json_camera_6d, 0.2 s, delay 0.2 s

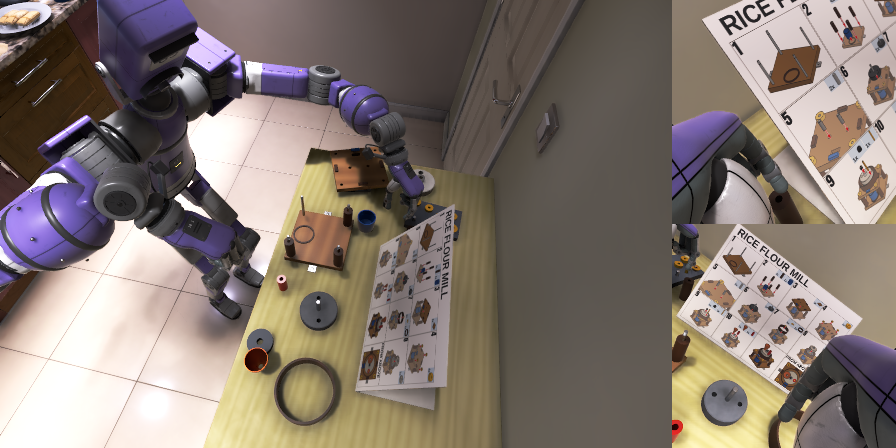R -215 65 701, -2 55 83, 98 17 -9, 18, tips 15 24 124, 15 70 125, 6 43 74, -10 40 66. L 169 -37 987, -17 71 68, -80 -51 33, 25, tips 15 -19 124, 15 -75 125, 6 -43 74, -10 -40 66. Base. Camera 1786, 1 -55 -83
{"right": {"position": [-0.215, 0.065, 0.701], "rotation": [0.195, -0.816, 0.545, 0.981, 0.173, -0.092], "gripper": 0.018, "thumb": [0.015, 0.024, 0.124], "index": [0.015, 0.070, 0.125], "middle": [0.006, 0.043, 0.074], "ring": [-0.010, 0.040, 0.066]}, "left": {"position": [0.169, -0.037, 0.987], "rotation": [-0.579, 0.486, -0.655, -0.796, -0.509, 0.327], "gripper": 0.025, "thumb": [0.015, -0.019, 0.124], "index": [0.015, -0.075, 0.125], "middle": [0.006, -0.043, 0.074], "ring": [-0.010, -0.040, 0.066]}, "base": [0.000, 0.000, 0.000]}

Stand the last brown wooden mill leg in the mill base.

{"right": {"position": [-0.215, 0.065, 0.700], "rotation": [0.194, -0.816, 0.544, 0.981, 0.173, -0.091], "gripper": 0.017, "thumb": [0.015, 0.024, 0.124], "index": [0.015, 0.070, 0.125], "middle": [0.006, 0.043, 0.074], "ring": [-0.010, 0.040, 0.065]}, "left": {"position": [0.226, -0.028, 1.002], "rotation": [-0.561, 0.433, -0.705, -0.799, -0.506, 0.325], "gripper": 0.025, "thumb": [0.015, -0.019, 0.124], "index": [0.015, -0.075, 0.125], "middle": [0.006, -0.043, 0.074], "ring": [-0.010, -0.040, 0.066]}, "base": [0.000, 0.000, 0.000]}
